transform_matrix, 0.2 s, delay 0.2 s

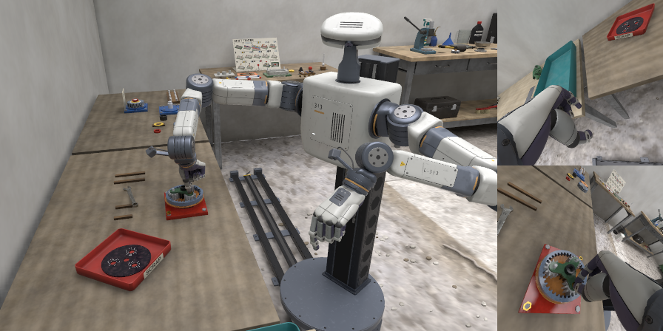R 511 -279 83, 1 0 -100, -73 -68 -1, 0, tips 14 41 124, 17 52 124, 6 44 70, -10 41 63, -21 39 57. L 494 276 163, 0 0 -100, -99 17 0, 32, tips 15 -14 124, 15 -79 126, 6 -43 74, -9 -40 66, -21 -39 60. Base. Camera 1109 682 705, -61 -67 -44, -74 67 -1
right matrix: 0.678 -0.735 0.009 0.511 -0.735 -0.678 -0.001 -0.279 0.007 -0.006 -1.000 0.083; gripper: 0.000; thumb: 0.014 0.041 0.124; index: 0.017 0.052 0.124; middle: 0.006 0.044 0.070; ring: -0.010 0.041 0.063; little: -0.021 0.039 0.057
left matrix: -0.172 -0.985 0.000 0.494 -0.985 0.172 -0.002 0.276 0.002 0.000 -1.000 0.163; gripper: 0.032; thumb: 0.015 -0.014 0.124; index: 0.015 -0.079 0.126; middle: 0.006 -0.043 0.074; ring: -0.009 -0.040 0.066; little: -0.021 -0.039 0.060
base: 0.000 0.000 0.000

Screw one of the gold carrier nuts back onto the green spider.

right matrix: -0.203 -0.979 -0.003 0.509 -0.979 0.203 0.001 -0.278 0.000 0.003 -1.000 0.075; thumb: 0.015 0.042 0.124; index: 0.017 0.054 0.125; ring: -0.010 0.041 0.062; little: -0.021 0.040 0.056
left matrix: -0.172 -0.985 -0.001 0.495 -0.985 0.172 -0.002 0.276 0.002 0.001 -1.000 0.163; thumb: 0.015 -0.014 0.125; ring: -0.010 -0.040 0.066
